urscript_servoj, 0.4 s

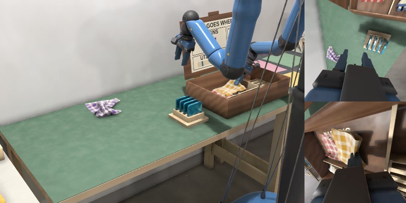R joints 19 14 61 30 -86 -24, 477 -233 855, 0 53 -85, 0 -85 -53, 2. L joints -1 2 124 0 -110 -89, 468 207 1089, 28 0 -96, -96 1 -28, 45. Torso joints 844. Base. Camera -860 1344 1678, 73 -53 -42, -59 -81 -1
servoj([0.3322, 0.2424, 1.0563, 0.5302, -1.5085, -0.4234]) # right
rq_move(248) # right
servoj([-0.0252, 0.0305, 2.1715, -0.0043, -1.9194, -1.5600]) # left
rq_move(133) # left
set_torso([0.844])
set_base([0.000, 0.000, 0.0000])

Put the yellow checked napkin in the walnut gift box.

servoj([0.3938, 0.3131, 0.8761, 0.5346, -1.4491, -0.5320]) # right
rq_move(246) # right
servoj([-0.0237, 0.0295, 2.1728, -0.0037, -1.9196, -1.5611]) # left
set_base([0.000, 0.000, 0.0001])
